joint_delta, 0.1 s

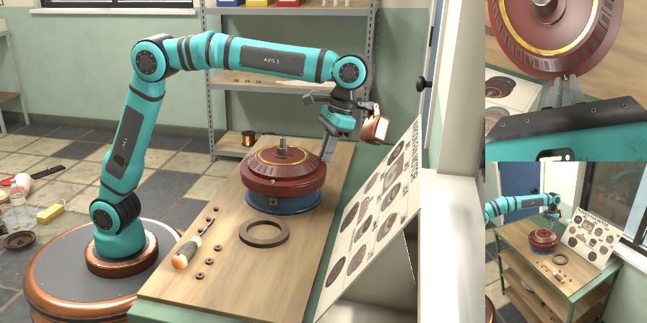R joints 11 19 76 -9 98 -35, 784 -178 114, -25 -11 -96, -40 91 0, 16. Base. Camera 832 -1323 620, -21 89 -41, 98 21 -4

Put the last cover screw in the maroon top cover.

R490521478468551504500 B500500500
